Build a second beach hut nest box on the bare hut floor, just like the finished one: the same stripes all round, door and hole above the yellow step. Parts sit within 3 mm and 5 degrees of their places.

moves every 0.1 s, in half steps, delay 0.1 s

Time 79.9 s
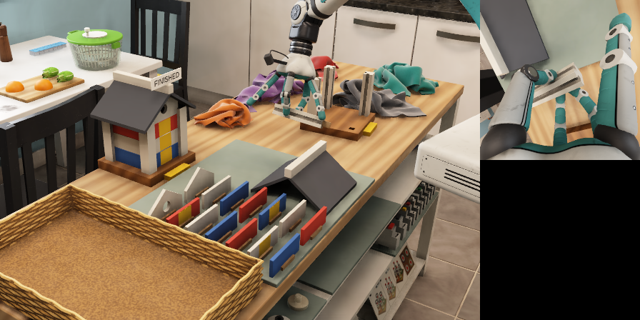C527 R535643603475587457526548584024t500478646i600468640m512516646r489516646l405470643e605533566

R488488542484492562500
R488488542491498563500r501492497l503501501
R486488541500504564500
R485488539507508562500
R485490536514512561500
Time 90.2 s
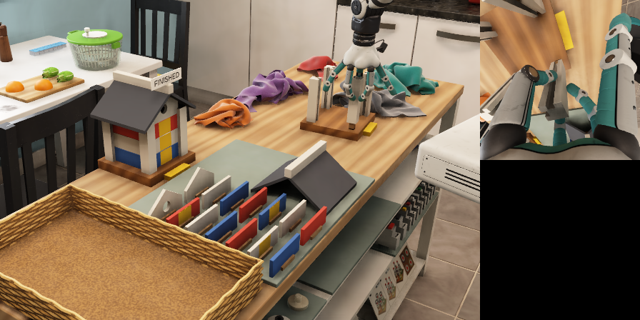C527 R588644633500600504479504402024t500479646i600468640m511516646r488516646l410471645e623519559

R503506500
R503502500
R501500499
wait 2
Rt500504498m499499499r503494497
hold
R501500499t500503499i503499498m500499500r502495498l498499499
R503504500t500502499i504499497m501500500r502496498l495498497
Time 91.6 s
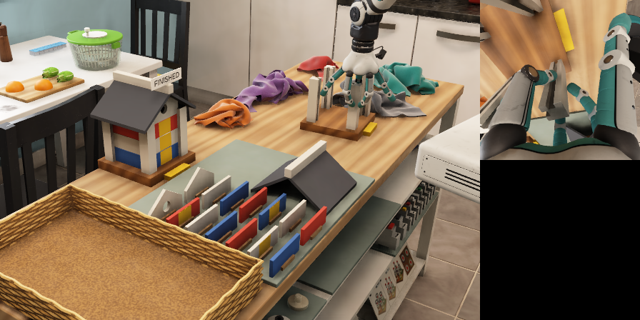C527 R587649633501600502478502403025t500479646i602467639m512516646r489516646l401468640e622521562

Rt500499500i497501502m501500500r500500499l504501502
R501498499m501501501r500501500
Rt500499500i496501503m501502500r500501500
Rt500499500m501502500r499501500
Rt500497500i498501502m502503500r498503500
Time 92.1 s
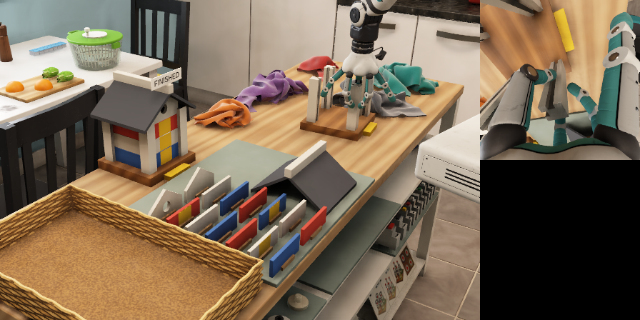C527 R588649633501600502478502403028t500477647i599468640m513517646r488517646l404469641e622521562

Rt500494500i505499496m504505500r496506500l495498497
Ri506498495m503505501r496505501l490497493
Ri512496491l487496491
Ri511496491r498502500l490497492
Ri508497493l493498494
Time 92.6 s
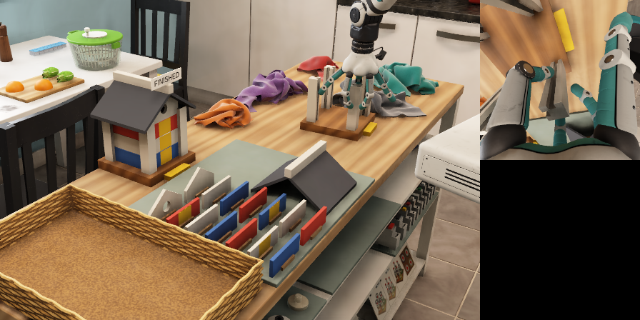C527 R588649633501600502478502403040t500471647i605466636m517522647r484523647l394466635e622521562

Rm501501500l492498494
Ri504499497l492497493
Rl492497493
hold
Ri504499497l493498494
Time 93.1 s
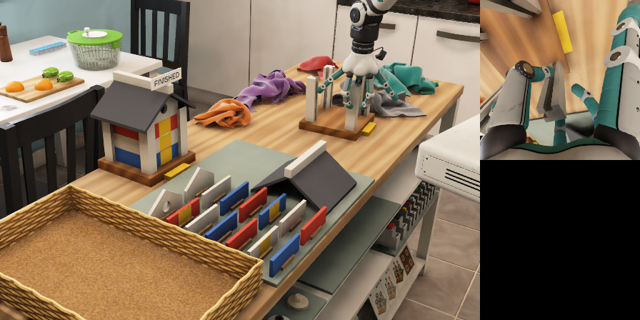C527 R588649633501600502478502403041t500471647i608465634m517523647r483523646l390464631e622521562

Ri504499496
Ri504499496
Ri503499497l495499495
hold
hold
R507494496l496499496
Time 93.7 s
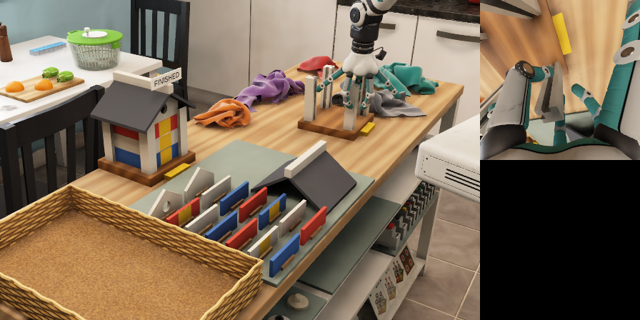C527 R588649633501600502478502403042t500471647i612464630m517523647r483523646l387463629e622521562

R512488492
R514470489
R512450492l502500502
R507434496l503501503
R504430496l504501504
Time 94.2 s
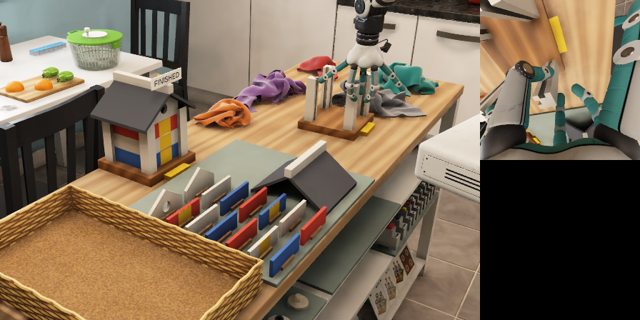C527 R590639632500600502478503403042t500471647i612464629m517523647r483523646l385463627e625516556

R503444497
R501462499
R500480500
hold
hold
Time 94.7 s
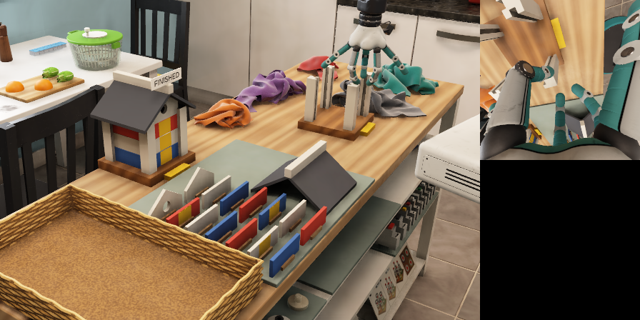C527 R590630632501600502478502403042t500471647i612464629m517523647r483523646l387463629e627514552

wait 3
R503496500
R503484500e500488500
R501468499e500470500
R503454497e501458499
R503448497e502456496
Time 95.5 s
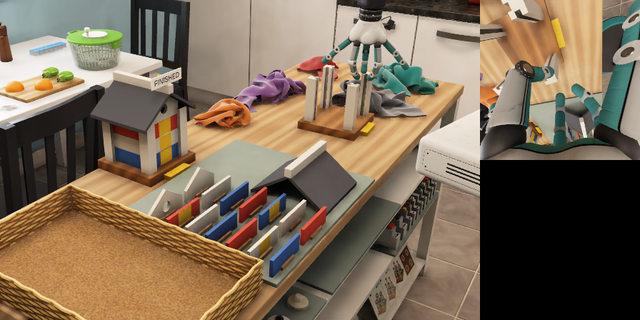C527 R590624632501600502478502403042t500471647i612464629m517523647r483523646l387463629e627508552

R501448499e500458497
R500454500e500460500
R501460499e499460501
R503468500e498462504
R503480500e497472506
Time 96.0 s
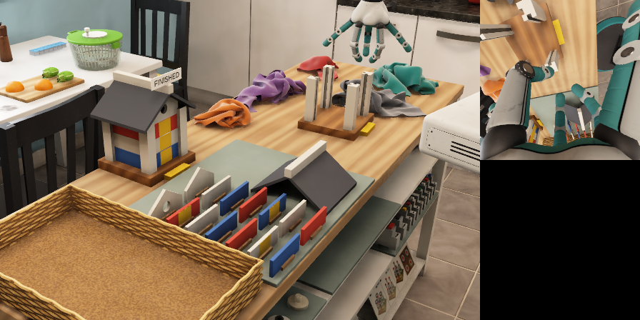C527 R590612632501600502478502403042t500471647i612464629m517523647r483523646l387463629e627497551

hold
hold
hold
hold
R500498497
R493502487500506500500
